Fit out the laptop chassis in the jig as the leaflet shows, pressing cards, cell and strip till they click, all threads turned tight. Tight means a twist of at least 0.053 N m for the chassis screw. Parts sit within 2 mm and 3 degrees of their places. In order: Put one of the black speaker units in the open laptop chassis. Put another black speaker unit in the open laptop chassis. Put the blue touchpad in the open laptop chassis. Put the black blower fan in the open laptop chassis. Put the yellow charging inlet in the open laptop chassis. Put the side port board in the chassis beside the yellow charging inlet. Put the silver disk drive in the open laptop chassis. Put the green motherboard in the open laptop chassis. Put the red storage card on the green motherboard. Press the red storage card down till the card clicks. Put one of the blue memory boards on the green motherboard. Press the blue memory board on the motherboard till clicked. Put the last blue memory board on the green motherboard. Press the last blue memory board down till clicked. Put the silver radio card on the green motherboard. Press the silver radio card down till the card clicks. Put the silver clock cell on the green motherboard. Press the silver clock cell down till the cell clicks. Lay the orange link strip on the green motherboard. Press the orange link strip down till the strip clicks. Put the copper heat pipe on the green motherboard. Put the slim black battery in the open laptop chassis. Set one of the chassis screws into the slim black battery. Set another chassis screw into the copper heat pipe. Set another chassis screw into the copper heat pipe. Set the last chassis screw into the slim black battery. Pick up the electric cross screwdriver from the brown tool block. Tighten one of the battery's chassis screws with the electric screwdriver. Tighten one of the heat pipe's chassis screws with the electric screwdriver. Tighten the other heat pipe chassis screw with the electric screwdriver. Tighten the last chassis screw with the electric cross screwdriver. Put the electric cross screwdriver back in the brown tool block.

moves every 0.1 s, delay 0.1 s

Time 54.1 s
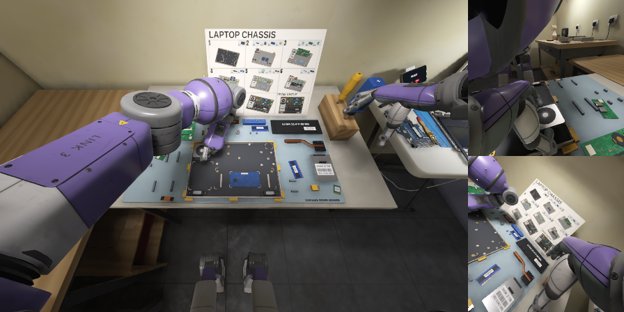C560 R583577318500600500467500594096t515488623i521606624m504606625r487607622e625518229 L470622326447585493499507600031t516484608i516422609m506455563r490457556e463555300 E500560

hold
L500501500502501499500e493495504
L501503500503502498500
hold
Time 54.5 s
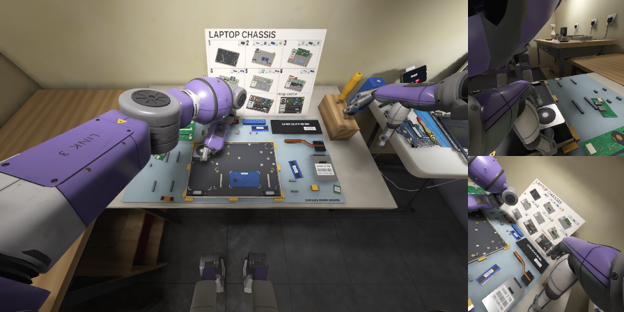C560 R583577318500600500467500594096t515488623i521606624m504606625r487607622e625518229 L470623326448585496501506600031t516484608i516422609m506455563r490457556e462554300 E500560

L500501500
hold
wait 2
L500501500500499499500
L500502501
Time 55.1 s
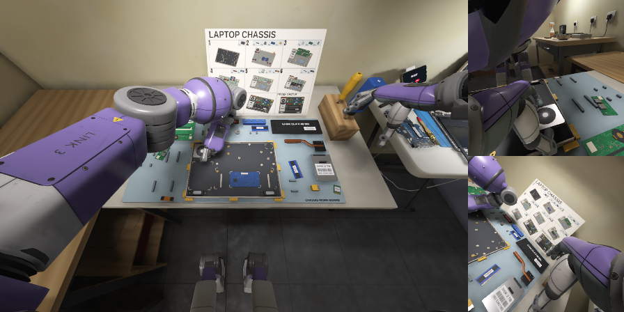C560 R583577318500600500467500594096t515488623i521606624m504606625r487607622e625518229 L470623326449586497501505600031t516484608i516422609m506455563r490457556e460554301 E500560

L500504501
L500504500
L500503499
Le498504499
